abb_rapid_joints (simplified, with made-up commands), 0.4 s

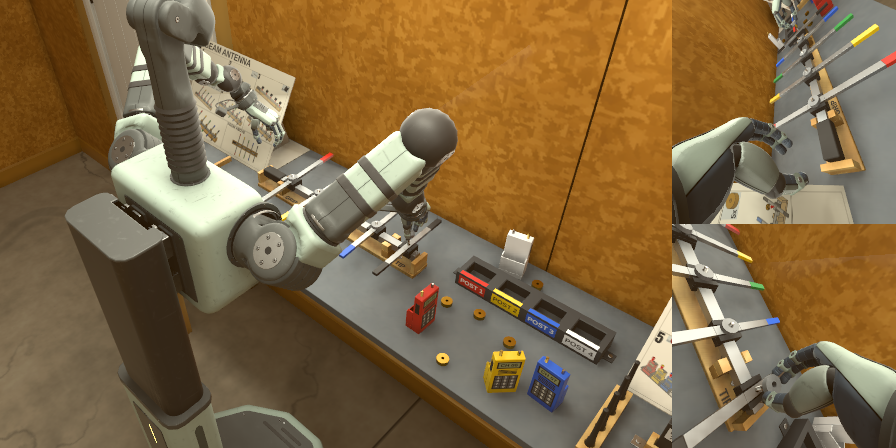R joints 133 23 19 119 11 17 -32, 500 -160 112, 0 0 -100, 94 34 0, 20, tips 13 22 105, 20 54 106, 5 55 105, -8 34 54. L joints 130 35 -14 81 -36 -39 -73, 520 363 130, 0 0 -100, -50 86 0, 35, tips 13 -16 104, 20 -63 105, 6 -64 106, -8 -34 56. Torso joints 781. Base. Camera -376 -762 1031, 55 53 -65, 68 -73 -2
T_ROB_R: MoveAbsJ [133.4,23.2,19.0,119.5,11.4,17.3,-32.1], v10, fine, tool0;
T_ROB_R: g_MoveTo 20.3;
T_ROB_R: Set_thumb [12.8,21.6,104.7];
T_ROB_R: Set_index [20.1,54.0,106.0];
T_ROB_R: Set_middle [4.9,55.0,105.0];
T_ROB_R: Set_ring [-8.1,33.6,54.3];
T_ROB_L: MoveAbsJ [129.6,35.3,-14.2,81.4,-35.6,-38.7,-72.9], v10, fine, tool0;
T_ROB_L: g_MoveTo 35.2;
T_ROB_L: Set_thumb [12.6,-15.6,104.3];
T_ROB_L: Set_index [19.6,-63.2,105.1];
T_ROB_L: Set_middle [5.6,-63.6,105.5];
T_ROB_L: Set_ring [-8.4,-34.1,55.7];
Set_torso [781.4];
Set_base [0.0,0.0,0.0];

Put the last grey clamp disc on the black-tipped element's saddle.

T_ROB_R: MoveAbsJ [133.1,23.1,19.0,119.3,11.3,17.5,-32.4], v10, fine, tool0;
T_ROB_R: g_MoveTo 17.0;
T_ROB_R: Set_thumb [12.9,24.4,104.3];
T_ROB_R: Set_index [19.2,51.7,104.5];
T_ROB_R: Set_middle [4.9,55.1,104.9];
T_ROB_R: Set_ring [-8.1,33.6,54.0];
T_ROB_L: g_MoveTo 35.1;
T_ROB_L: Set_thumb [12.8,-16.2,104.4];
T_ROB_L: Set_index [19.6,-62.9,105.5];
T_ROB_L: Set_ring [-8.3,-34.1,55.3];
Set_base [0.1,0.0,0.0];
